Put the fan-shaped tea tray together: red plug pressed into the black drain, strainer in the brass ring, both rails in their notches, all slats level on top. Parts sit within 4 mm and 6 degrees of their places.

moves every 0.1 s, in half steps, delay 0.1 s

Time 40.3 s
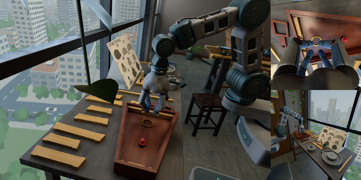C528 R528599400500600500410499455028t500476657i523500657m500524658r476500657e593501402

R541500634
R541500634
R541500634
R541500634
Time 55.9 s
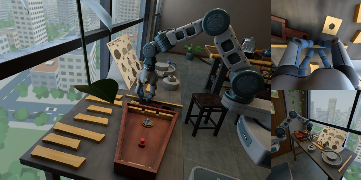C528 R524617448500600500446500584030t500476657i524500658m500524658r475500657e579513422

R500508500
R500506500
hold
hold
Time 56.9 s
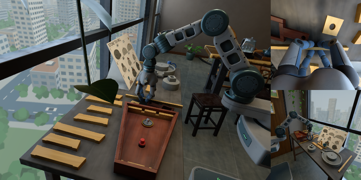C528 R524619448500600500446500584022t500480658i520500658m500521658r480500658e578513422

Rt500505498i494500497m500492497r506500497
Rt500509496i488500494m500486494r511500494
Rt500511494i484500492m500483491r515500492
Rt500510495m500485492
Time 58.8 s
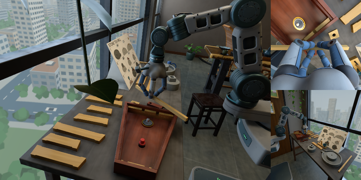C528 R527596410500600500531500595017t500482656i518500657m500518657r482500656e593501395

R512504368500592500500
R510514391498576499500
R507526422498554499500
R504530459498530499500
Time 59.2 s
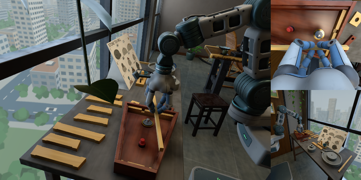C528 R530599383500600500582500558017t500482656i518500657m500518657r482500656e594500381

R501528485500512500500
R500520500
R500510500500500500500
hold
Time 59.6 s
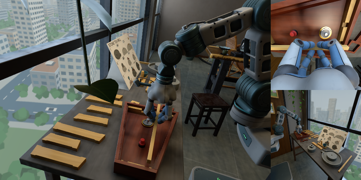C528 R530603381500600500585500553017t500482656i518500657m500518657r482500656e592501380

R500500500
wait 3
R498502499
R496504499500502500500
R498508499
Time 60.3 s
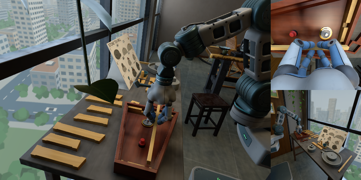C528 R530604381500600500585500553017t500482656i518500657m500518657r482500656e592501380

R500514500
R500518500
R500520500
R499518502
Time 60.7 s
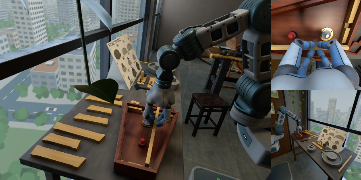C528 R530607381500600500585500552017t500482656i518500657m500518657r482500656e590502380

R497514501
R500508500
R504504499
R504504499
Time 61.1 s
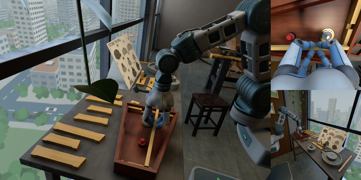C528 R530609381500600500585500552017t500482656i518500657m500518657r482500656e589502380

R500506500
R497508501
R498508499
R500506500
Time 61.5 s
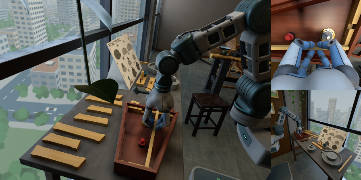C528 R530611381500600500585500552017t500482656i518500657m500518657r482500656e588503380

hold
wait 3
R500502500
R500504500t500506498i489500495m500489495r510500496
Rt500502499i496500498m500496498r503500498
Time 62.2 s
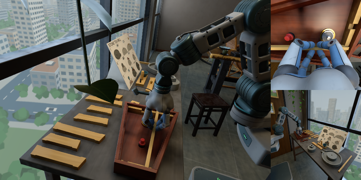C528 R530612381500600500585500552017t500482656i518500657m500518657r482500656e587503380

Rt500499500i501500500m500501500r499500500
Rt500497500i503500500m500503500r497500500
Rt500496500i504500500m500504500r497500500
hold
Rr498500500
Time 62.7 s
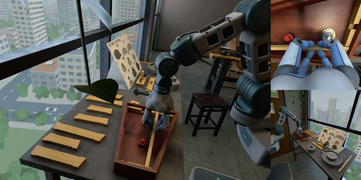C528 R530612381500600500585500552028t500477657i523500657m500524657r477500657e587503380

Rm500502500r499500500
Rt500499500i502500500r499500500
Rr499500500
hold
Rt500499500
Rt500499501r499500501
R500496500
R500478500
R500452500
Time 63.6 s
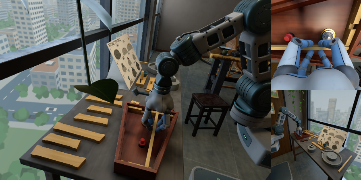C528 R530610381500600500585500552030t500475658i524500657m500524658r475500658e588503380

R502422505
R504404512
R510406538
R516424561
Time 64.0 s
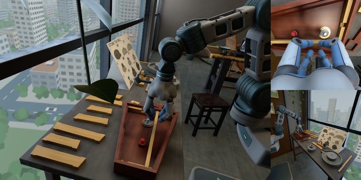C528 R530594383499600500585500553030t500475658i524500657m500524658r475500658e598499381

R518456566
R513484552
R507498528
hold
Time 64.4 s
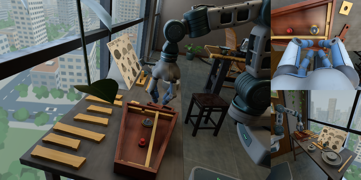C528 R533586395500600500585500552030t500475658i524500657m500524658r475500658e601498385

hold
hold
R500500500
hold
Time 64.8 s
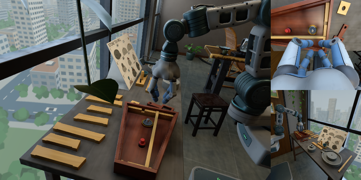C528 R534586395500600500585500552030t500475658i524500657m500524658r475500658e601498386

hold
B500500498
B500500493
B500500484
B500500475
R501500503 B500500467
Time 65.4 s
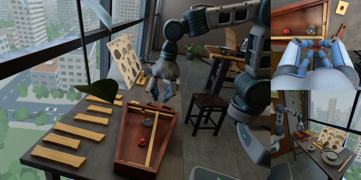C528 R534586399500600500587500550030t500475658i524500657m500524658r475500658e601498388

B500500460
B500500453
R499500502 B500500447
B500500441
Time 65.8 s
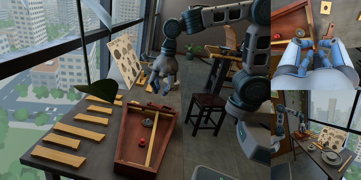C528 R537586417500600500592500538030t500475658i524500657m500524658r475500658e603498398

B500500436
R502500501 B500500431
B500500426
B500500423
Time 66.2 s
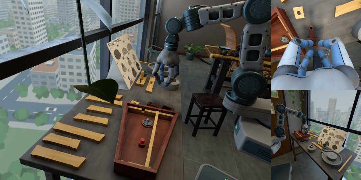C528 R547586443500600500598500519030t500475658i524500657m500524658r475500658e607498412

B500500420
B500500418
B500500417
B500500418
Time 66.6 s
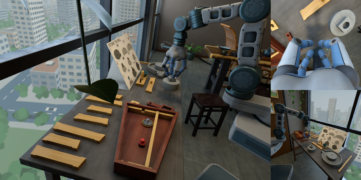C528 R565586472500600500600500495030t500475658i524500657m500524658r475500658e616498427

B500500418
B500500419
B500500422
B500500426
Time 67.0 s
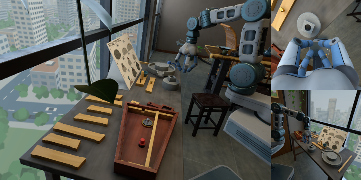C528 R590586495500600500595500470030t500475658i524500657m500524658r475500658e629498439

B500500429
B500500434
B500500439
B500500446
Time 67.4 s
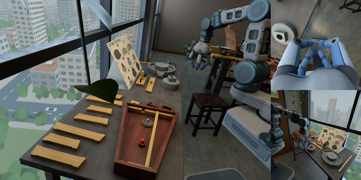C528 R615586509500600500587500451030t500475658i524500657m500524658r475500658e641498446

B500500452
B500500459
B500500466
R498500499 B500500474
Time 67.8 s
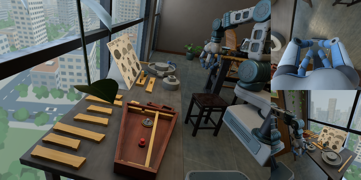C528 R634586516500600500579500439030t500475658i524500657m500524658r475500658e649498450

B500500483
R496500499 B500500491
B501500499
B505500509
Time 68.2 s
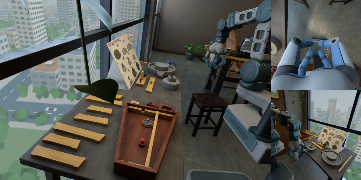C528 R639586517500600500576500436030t500475658i524500657m500524658r475500658e651498450

B512500520
B519501532
B524501542
R497500501 B529501550
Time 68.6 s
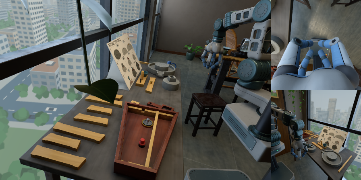C528 R630586521500600500581500441030t500475658i524500657m500524658r475500658e645498456

B534502557
B539502565
R498500499 B543503570
B545503573
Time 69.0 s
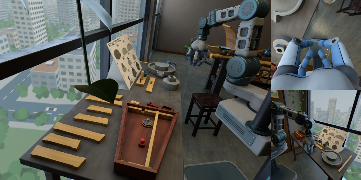C528 R604586527500600500590500457030t500475658i524500657m500524658r475500658e630498466

B546503576
B547503577
B547504578
R498500499 B546504577
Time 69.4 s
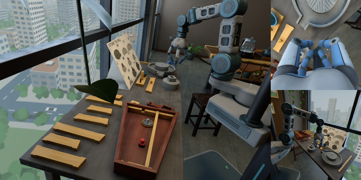C528 R570586527500600500598500479030t500475658i524500657m500524658r475500658e609498474

B544503572
B541503565
R502500501 B537503561
B533502554
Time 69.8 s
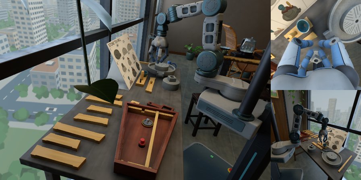C528 R539586521500600500600500501030t500475658i524500657m500524658r475500658e590498477

B528502544
R501500503 B522501535
B516501526
R502498501 B510501516
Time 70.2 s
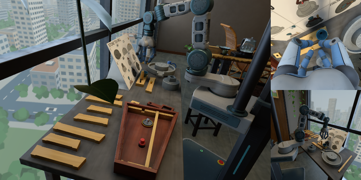C528 R520586513500600500599500515030t500475658i524500657m500524658r475500658e579498478

R503498503
hold
hold
hold
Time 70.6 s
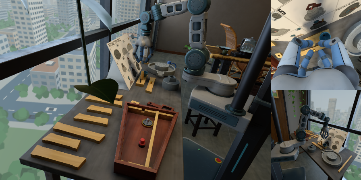C528 R519586513500600500599500516030t500475658i524500657m500524658r475500658e578498478

R499500502 B500500500
R504500512500492500500
R507500528500482500500
R515500563500462500500
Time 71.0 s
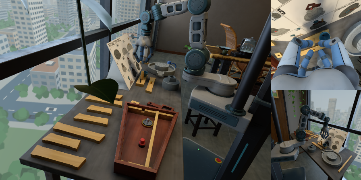C528 R520586515500600500598500520030t500475658i524500657m500524658r475500658e578498480

R524500598500440500500
R531500624500426500500
R532500635500418500500
R533500638500414500500
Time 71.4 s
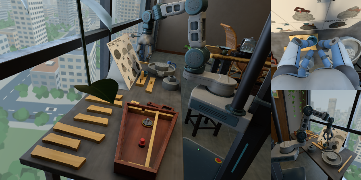C528 R525586536500600500580500560030t500475658i524500657m500524658r475500658e578500495

R533500638500414500500
R533500638499414502500
R533500638499414502500
R535502638502414501500
